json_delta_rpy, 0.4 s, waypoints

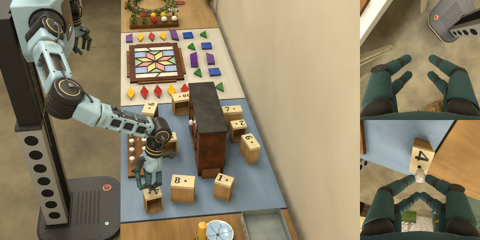R 347 -523 141, -26 -13 -96, 43 -91 0, 15, tips 19 -15 131, 19 16 131, -19 6 128, -19 -6 128. L 90 422 136, 7 -7 -99, -72 -70 0, 30, tips 19 23 131, 19 -23 131, -19 -23 131, -19 23 131. Base. Camera 345 -1480 1215, 10 76 -64, 99 -13 0

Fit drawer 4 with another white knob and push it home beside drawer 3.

{"right": {"position": {"x": -1.6, "y": 0.0, "z": -15.7}, "rotation": {"roll": 0.4, "pitch": -0.7, "yaw": 0.5}, "grip": 0.00, "thumb": {"thumb_x": 0.0, "thumb_y": 9.7, "thumb_z": -3.6}, "index": {"index_x": 0.0, "index_y": -15.5, "index_z": -6.1}, "middle": {"middle_x": 0.0, "middle_y": -5.0, "middle_z": -3.0}, "ring": {"ring_x": 0.0, "ring_y": 6.1, "ring_z": -3.0}}, "left": {"position": {"x": -0.2, "y": 0.1, "z": 0.0}, "thumb": {"thumb_x": 0.0, "thumb_y": -0.2, "thumb_z": 0.0}, "index": {"index_x": 0.0, "index_y": -0.3, "index_z": 0.1}, "middle": {"middle_x": 0.0, "middle_y": -0.3, "middle_z": 0.1}, "ring": {"ring_x": 0.0, "ring_y": 0.3, "ring_z": 0.1}}}
